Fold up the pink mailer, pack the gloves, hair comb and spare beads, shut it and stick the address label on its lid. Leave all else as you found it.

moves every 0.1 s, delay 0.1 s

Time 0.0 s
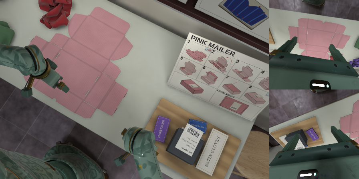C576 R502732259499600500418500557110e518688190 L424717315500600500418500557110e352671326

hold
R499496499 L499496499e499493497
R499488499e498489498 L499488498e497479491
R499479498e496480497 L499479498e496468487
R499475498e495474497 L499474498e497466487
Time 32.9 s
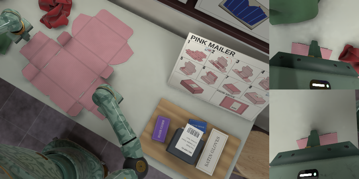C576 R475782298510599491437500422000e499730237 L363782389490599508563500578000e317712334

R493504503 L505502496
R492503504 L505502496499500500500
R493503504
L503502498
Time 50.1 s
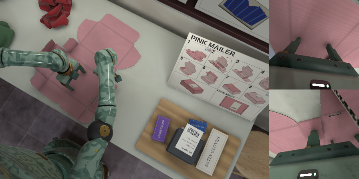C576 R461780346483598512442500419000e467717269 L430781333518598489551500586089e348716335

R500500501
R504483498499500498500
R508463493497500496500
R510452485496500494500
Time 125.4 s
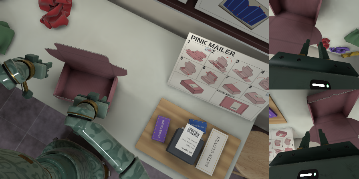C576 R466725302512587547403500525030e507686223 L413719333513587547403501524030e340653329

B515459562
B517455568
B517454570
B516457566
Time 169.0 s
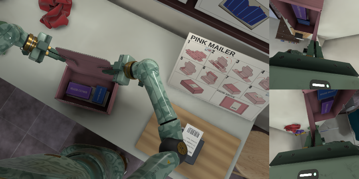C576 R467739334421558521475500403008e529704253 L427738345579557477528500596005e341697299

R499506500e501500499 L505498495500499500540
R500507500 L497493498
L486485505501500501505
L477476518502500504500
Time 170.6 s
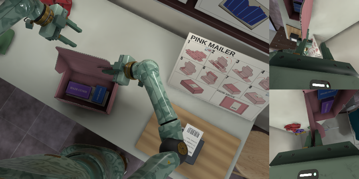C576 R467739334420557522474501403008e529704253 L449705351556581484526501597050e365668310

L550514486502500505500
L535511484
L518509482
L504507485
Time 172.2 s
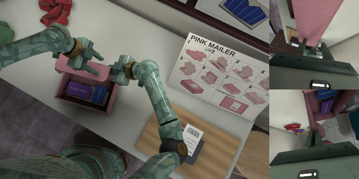C576 R467739334420556522474501403008e529704253 L465724331552584486526501597049e371675308

hold
hold
hold
R506504498498501499512
R511501495498501499540
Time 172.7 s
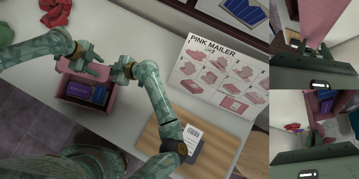C576 R467739334420556522474501403008e529704253 L465727331551585486526500597049e371677308

R508498490499501499531
R500498484500500500533
R496500482500500500500 L499502500
R499500483
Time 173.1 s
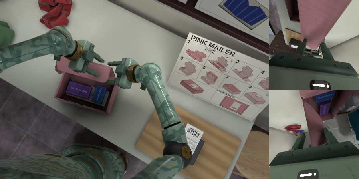C576 R469739330421557522474500404079e533704249 L465727331551585486526501597050e371677308

R516498488
R533497494500500500490
R538509498
R533523501500500500460
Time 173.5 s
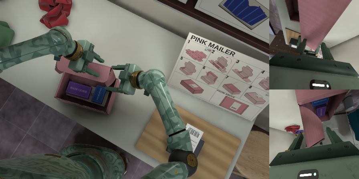C576 R475739325421558522473500404075e537702244 L465727331551585486526501597050e371677308

R521531509500500500460
R511533517500500500460
R504534521
R501535521
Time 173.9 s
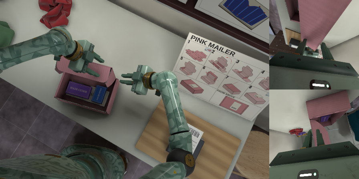C576 R485750328421557522474500404000e534706246 L465727331551585486526501597050e371677308

R497536519
R494534517
R494522510
hold
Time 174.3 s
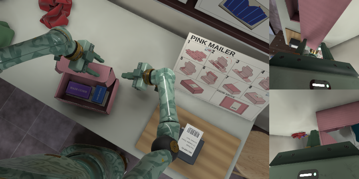C576 R484765335421557521474500403000e521710256 L465727331551585486526501597050e371677308

R500501501
hold
hold
hold
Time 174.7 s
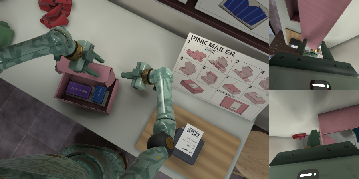C576 R484767336421557522473500404000e520710257 L465727331551585486526501597050e371677308

hold
R486503503 L499502496499501500496
R472507505 L498503492497502501500
R463509507 L497504489
R466508506 L496507488499500500500
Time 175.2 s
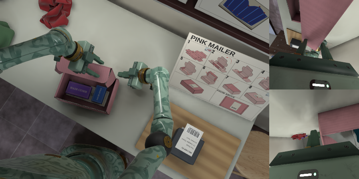C576 R478768338421558522474500404000e517711258 L464727329550585483527503596046e371677308

R478505499e496503499 L495510484501500499500
R490502492 L495513482502500499500
R499500492 L494516481504500500500
R500499496 L494518480507500499500
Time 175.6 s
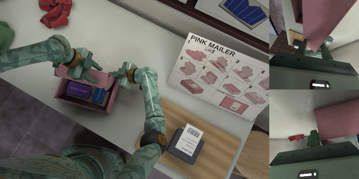C576 R468771338421558522473500404000e514713259 L463730323551584484527502596047e366679308

L493522480509500498500
L493525481511500498500
L494527484514500498496
L495527487516500497500
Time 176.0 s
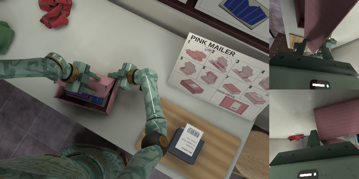C576 R468770337421558522473500404000e515713258 L460737314554584493527490596049e359683307

L495526490518500496500
L496525493519500495500
L497524495518499496500
L498522497517499496500
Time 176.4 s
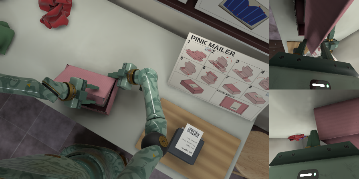C576 R469770337421558522473500404000e515713258 L458745307559580513526466590049e354691304

L499519499515499497500
L499517501513500497500
L499515502511500498500
L499513502510500498500
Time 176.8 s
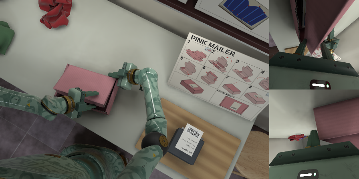C576 R469770337421558522473500404000e515713258 L457752304564571529523446581049e351702298

L500509503
L500504504503499500500
hold
hold
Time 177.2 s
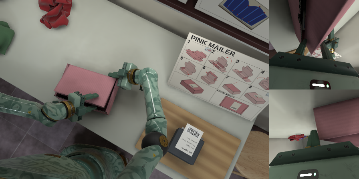C576 R469770337421558522473500404000e515713258 L457755303566567535522439576048e350707295

L498505497493501502527
L495509490486503504537
L495512487482503506500
L496512488481501506500e506483511
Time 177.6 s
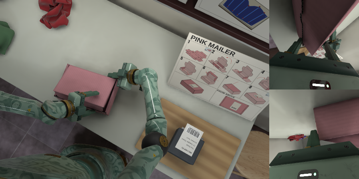C576 R468770337421558522474500404000e515713258 L456757301564572527525447581085e350705297

L497512490480500506500e509482511
L498509494482500506500
L498509496485500505500
L499510498489500504500
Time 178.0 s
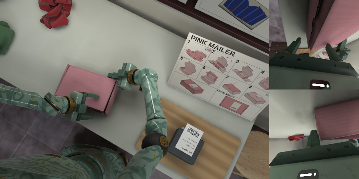C576 R468771337421558522473500404000e515713258 L455761298558581507529472592086e353698301

L499509499494500502500
L500506500
L500504499
hold
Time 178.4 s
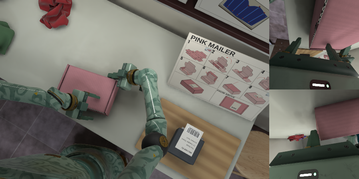C576 R468771337421558522473500404000e515713258 L455764297556583498530482594085e355697302

L499504499499500501500
hold
R502498500 L500502499
R515488499 L500494499
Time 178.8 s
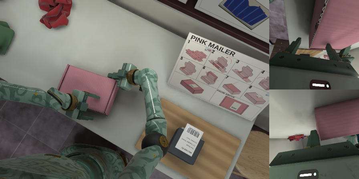C576 R468771337421558522473500404000e515713258 L455764297556583499530481594086e355697301

R529475498 L500482499
R533463494 L501464500
R531459490499499500532 L499455501500501500460
R531471485495496496500 L493466507502508502460
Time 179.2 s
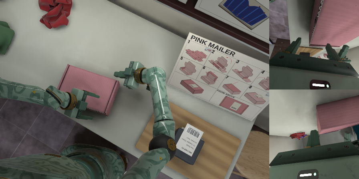C576 R478762336421558522473500404000e523710254 L455757297555583498530483594085e354692303

R532487482490492492500 L487485514504515505471
R533497480487489489500 L485496519505518506500
R534498479487489488500 L484497520505519506500
R534498478487490487500 L483496519505519506500
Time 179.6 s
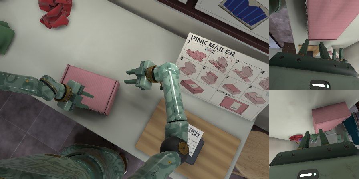C576 R491754329426567508481491402032e530702254 L451748302550586494546480586036e352683307

R534498477487490487500 L483496518506519506500
R534499478487491486500 L483497518506519505500
R534499479487491486500 L483498519505519506500
R534499479487491486500 L484497519505519506500
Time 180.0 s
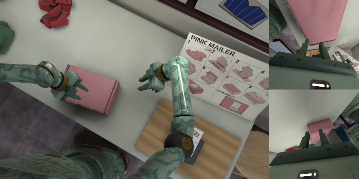C576 R505753320440579486491476403032e533695257 L444747310540591489569478569036e351679308

R534498479487492486500 L484497518506519506500
R534498478487493485500 L484497518506518506500
R534498478487493484500 L484497518506518506500
R533499479488493484500 L484497519505518506500
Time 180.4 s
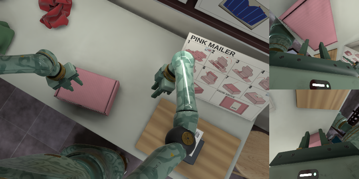C576 R519752311458584465495460408032e533690260 L437746319529595487587480546036e352676308

R533498479488493484500 L483497519505519506500
R533498479488494484500 L483497518506519505500
R533498479488495484500 L483497518506518505500
R533498479488495483500 L483497519506518506500
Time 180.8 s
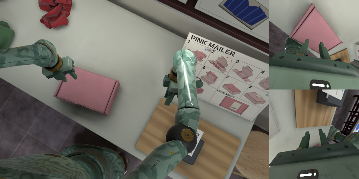C576 R533752302481583448493446416032e533686262 L430745327518598488597484519036e353675309

R533498479488495483500 L484497519506518506500
R534498479488495483500 L484497519506519506500e503493501
R534498479489496483500 L484497518506519506500
R533498479489496483500 L484497518506518506500
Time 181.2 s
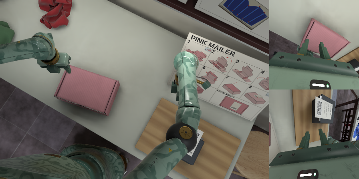C576 R547751293503575434484435425032e533685263 L423744335508599493599492491036e354673309

R533498479489497483500 L484497517505517505500
R532498480489497483500e497501503 L490498511503511503500
R530498481490497484500e497501503 L496499504502504502500
R520498488494498489500
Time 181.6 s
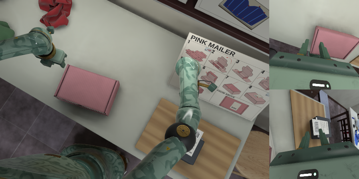C576 R561750285523561424471430435032e532686263 L418743341500600499595499468036e354672309

hold
hold
L499500500
hold
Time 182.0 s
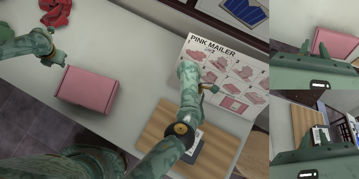C576 R566750282529554421465429439032e532687264 L418743342499600500595501468036e355672309

R500500499
R497508494
R491522487
R487526481
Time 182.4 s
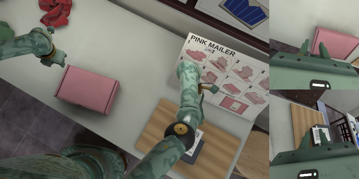C576 R565751281530554421465429438032e532687263 L418743342499600500595501468036e355672309

R486518479500501500500
R490508483
hold
hold
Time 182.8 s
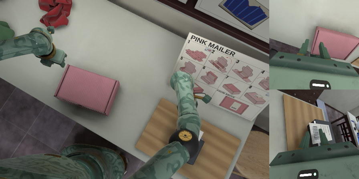C576 R560759274530554421465429439032e536689258 L418743342499600500595501468036e355672309

R499500500
R499500500500500500468
hold
R500499499
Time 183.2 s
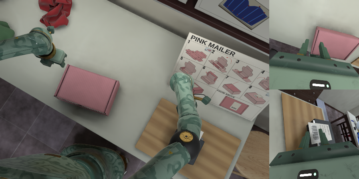C576 R560759273529554421465429439021e536689257 L418743342499600500595501468036e355672309

hold
hold
hold
hold
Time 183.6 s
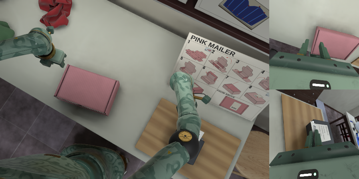C576 R560758273529553420465428440006e535689258 L417743342500600500595500468036e355672309

R500504499502500500500
hold
hold
R499499496
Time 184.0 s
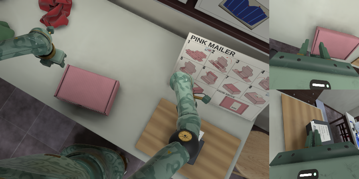C576 R560758273529553420465428440006e535689258 L417743342500600500595500468036e355672309

R498493495
R499489496
R501487499
R503480503
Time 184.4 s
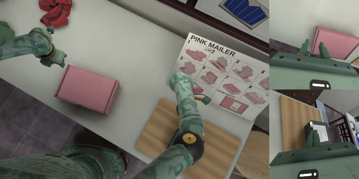C576 R559755272529553421466429439000e538686256 L418743342500600500595500468036e355672309

R504474507e504478504
R506465512e501469511
R508459514e499464513
R507464512
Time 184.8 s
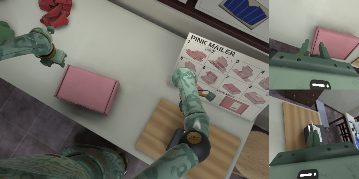C576 R561745275529554421465429438000e540677257 L418743342499600500595501468036e355672309

R504475507
R502488502
R501496500
hold
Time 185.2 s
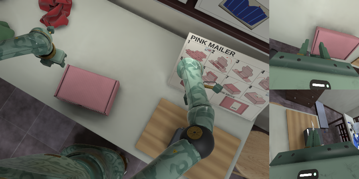C576 R563734278529554421465429438000e540668259 L418743342499600500595501468036e355672309

hold
R489496502504502493500
R479492505508503486500
R474491507511504483500
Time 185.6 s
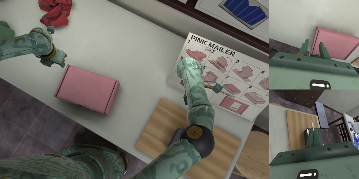C576 R562734279530555422462432438000e540667259 L418743342499600500595501468036e355672309

R474492507512505484500
R475493507513505485500
R475494507513505486500
R474495507514506488500
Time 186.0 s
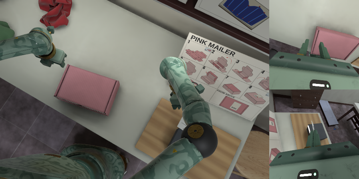C576 R551730282539559430445454430000e540660260 L418743342499600500595501468036e355672309

R474495507515506489500
R474495507516506490500
R475495506517506491500
R475496506517507492500
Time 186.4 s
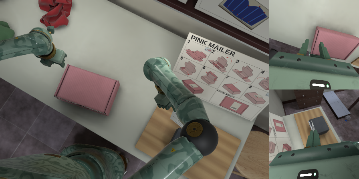C576 R540728285545566440434480428000e538654261 L418743342499600500595501468036e355672309

R476497506517508493500
R476497507517508495500
R476497507518508496500
R476498507518508497500e501497498
